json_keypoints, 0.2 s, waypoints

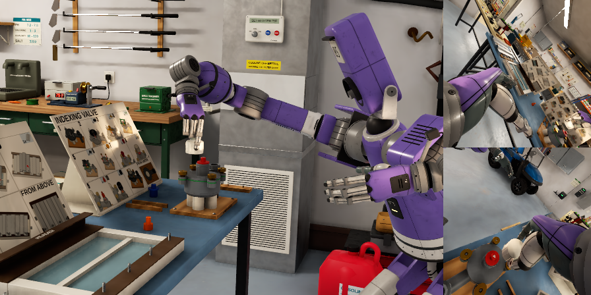R 586 -192 1079, 1 -1 -100, 18 98 0, 27, tips 15 17 124, 15 73 125, 6 45 63, -10 42 56. L 420 283 1081, 33 -93 -18, -92 -36 17, 96, tips 15 12 123, 21 -106 124, 4 -106 125, -13 -107 122. Base. Camera 1173 1318 1373, -40 -90 -18, -92 40 3
{"right": {"points": [585.3, -191.2, 1199.2, 582.2, -215.0, 1079.3, 590.7, -168.7, 1079.2], "thumb": [15.2, 16.7, 124.3], "index": [15.3, 73.1, 125.1], "middle": [6.3, 44.5, 63.1], "ring": [-10.2, 42.4, 56.2]}, "left": {"points": [380.8, 394.7, 1102.5, 367.0, 262.7, 1091.2, 473.5, 304.2, 1071.5], "thumb": [15.0, 12.0, 123.1], "index": [21.1, -105.6, 124.2], "middle": [4.0, -106.2, 125.3], "ring": [-12.6, -106.9, 121.5]}, "base": [0.0, 0.0, 0.000]}

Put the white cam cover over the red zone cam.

{"right": {"points": [555.5, -205.0, 1188.3, 552.6, -221.8, 1068.5, 558.3, -190.3, 1068.2], "thumb": [16.2, 33.8, 121.2], "index": [17.3, 55.3, 121.0], "middle": [6.3, 44.1, 63.8], "ring": [-10.1, 41.5, 56.7]}, "left": {"points": [381.0, 394.8, 1102.4, 367.3, 262.7, 1091.0, 473.8, 304.3, 1071.1]}, "base": [0.3, 0.0, 0.000]}
